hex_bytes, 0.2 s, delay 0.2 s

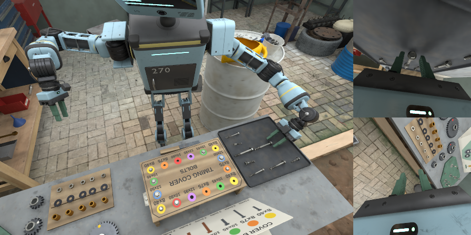R -514 571 494, 5 90 -42, -7 -42 -90, 33. L 491 808 499, -59 78 -21, 35 2 -94, 40. Base. Camera 838, -2 77 64, 100 2 0

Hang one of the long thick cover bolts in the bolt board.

800800800800800800B36801800809800800800A35800800800
